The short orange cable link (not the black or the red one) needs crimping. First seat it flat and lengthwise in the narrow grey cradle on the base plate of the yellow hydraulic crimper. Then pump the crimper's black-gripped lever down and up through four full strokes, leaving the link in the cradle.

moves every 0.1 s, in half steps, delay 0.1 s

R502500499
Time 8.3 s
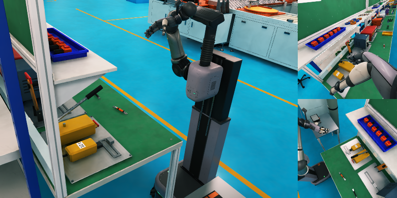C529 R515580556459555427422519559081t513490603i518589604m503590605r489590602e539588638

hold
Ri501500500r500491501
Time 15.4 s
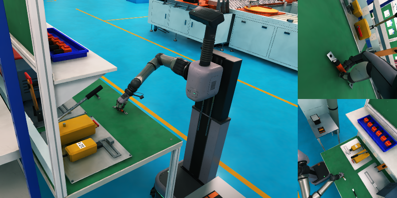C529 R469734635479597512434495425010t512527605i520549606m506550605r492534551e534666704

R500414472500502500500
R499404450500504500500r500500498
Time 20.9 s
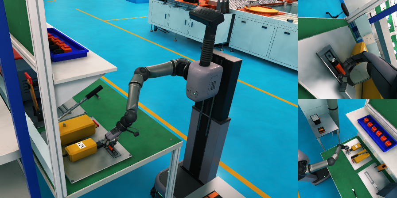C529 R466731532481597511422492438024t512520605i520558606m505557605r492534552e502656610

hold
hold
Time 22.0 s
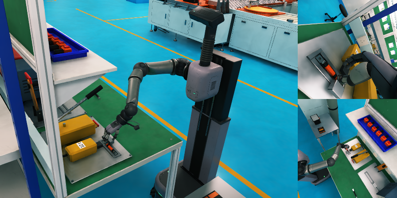C529 R466718533480597510422491438027t513519605i520558605m505559605r492534555e501650613

R499364558486502508500t500501500
R498364565484502509500
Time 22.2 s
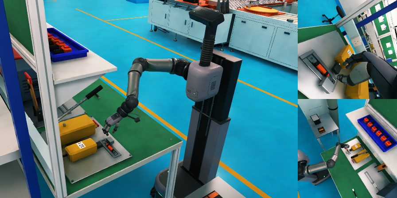C529 R466708537478597508422487439026t513520605i520558605m505559605r492534555e499645618

R498364568484502509500
R499366570484502509500
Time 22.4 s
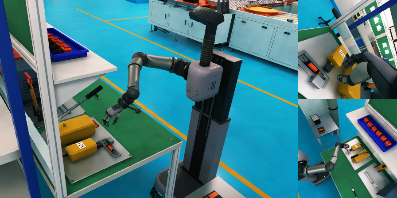C529 R465697542476597503422483440026t513520605i520558605m505559605r492534555e498639626

R496368574484502509500e503460606
R490374579484502509500
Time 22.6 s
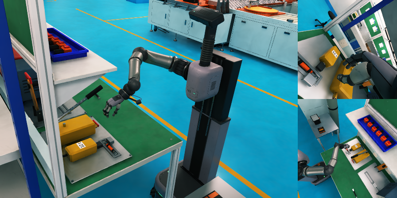C529 R465687547474596499422478441026t513520605i520558605m505559605r492534555e497634634

R482382589483502510500
R473396598482502513500
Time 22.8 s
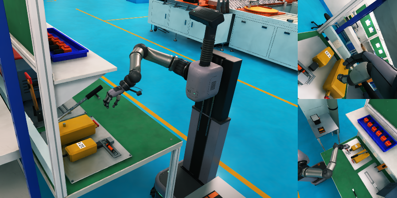C529 R464677554471596495422473443026t513520605i520558605m505559605r492534555e498632643

R464412606478502515500
R457428610477502516500
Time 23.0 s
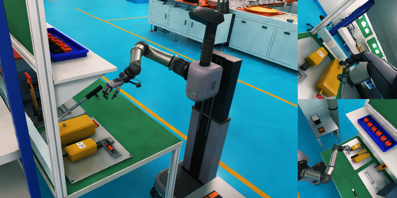C529 R461668561468594490423468445026t513520605i520558605m505559605r492534555e499631652

R451446611474502515500
R449460608476502514500
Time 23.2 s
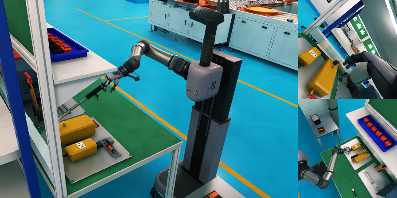C529 R458663570464592484424461448026t513520605i520558605m505559605r492534555e501632662

R453476594479502512500
R464486574484502509500
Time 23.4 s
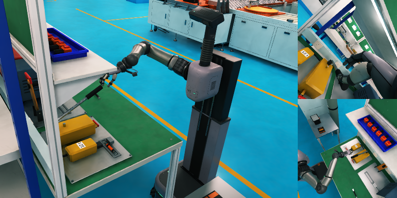C529 R453660579460589478426455451026t513520605i520558605m505559605r492534555e504636672

R478492545490502506500
R490496522
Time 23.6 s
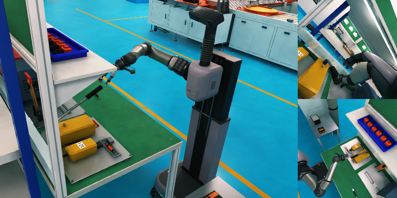C529 R450659584458587474427451453026t513520605i520558605m505559605r492534555e506640678

hold
hold
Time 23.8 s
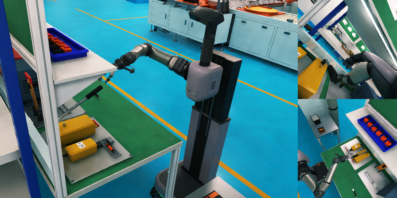C529 R449658586457586473427449454026t513520605i520558605m505559605r492534555e507641680

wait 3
R502500496
hold
hold
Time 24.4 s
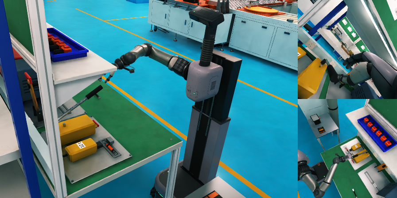C529 R449658586457586473427449454026t513520605i520558605m505559605r492534555e507642681

hold
Ri500501500
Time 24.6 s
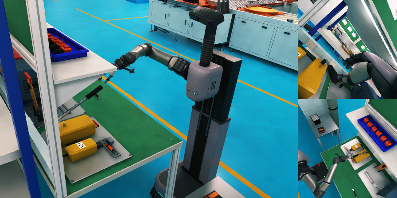C529 R449659586457586473427449454026t513520605i520558605m505559605r492534555e507641681

Rt508504500i501511501m500505501r500500502
Rt528516496i504531498m501522503r500499514
Rt541533484i506548486m501549496r497521540
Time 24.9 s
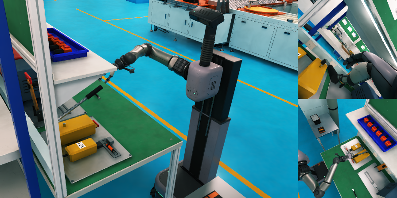C529 R449659586457586473427449454027t515521605i520561605m505560605r492534555e507641680

Rt534546471i507549474m500560481r492564539
Rt518539472m499545478r490588508
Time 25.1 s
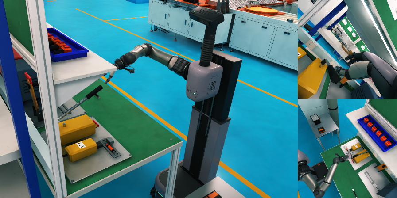C529 R449659586457586473427449454040t541534601i524589603m506583609r491534574e507641680

Rt505521482i503516484m499524481r492569483
Rt500509492m499510489r497530481
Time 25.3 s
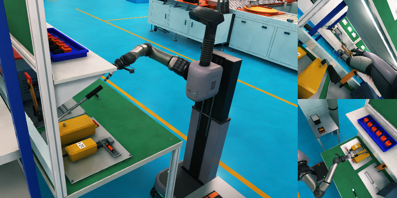C529 R449659586457586473427449454043t560563580i528617585m505621593r484591601e507641680

Rt497504498r499509490
Rt498503499
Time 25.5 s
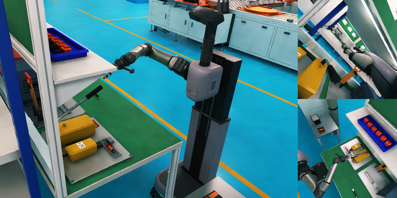C529 R449659586457586473427449454042t560571574i529622579m505629585r481621583e507641680

Rm500501499
hold
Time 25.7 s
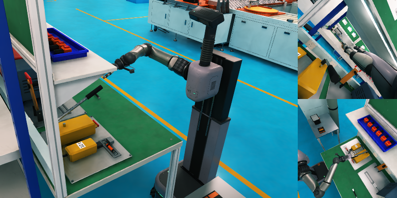C529 R449659586457586473427449454041t558573573i529622578m505631582r481623580e507641680

R494510494
R485526486
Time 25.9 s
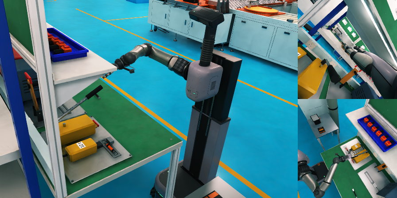C529 R449659586457586473427449454041t558574573i529622578m505632582r481624579e507641680

R472550475
R460570466
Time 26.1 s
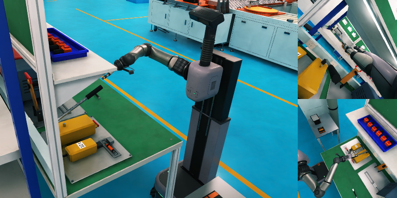C529 R448661585457586473427449454041t558574573i529622578m505632582r481624579e507641680

R456582463e474510459
R461584467
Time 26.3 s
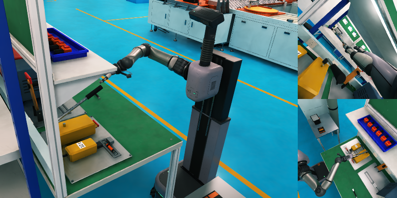C529 R444666582457586473427449454041t558574573i529622578m505632582r481624579e505641677

R476580479
R495570496
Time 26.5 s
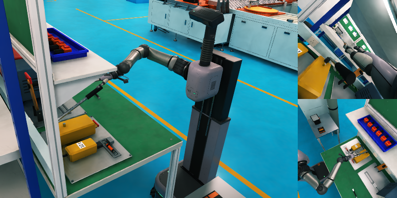C529 R441673580457586473427450454041t558574573i529622578m505632582r481624579e503642674

R512566509
R523566517
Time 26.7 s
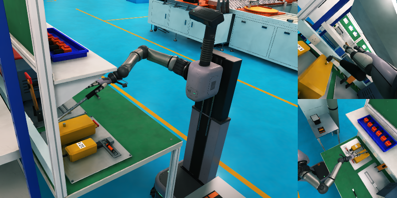C529 R440679579457586473427450454041t558574573i529622578m505632582r481624579e502644672

R528578521499500503500
R531596522
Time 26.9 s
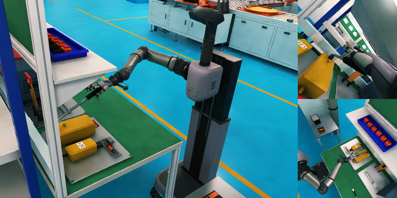C529 R442684581457586473427449454041t558574573i529622578m505632582r481624579e502645673

R531610522
R528616521
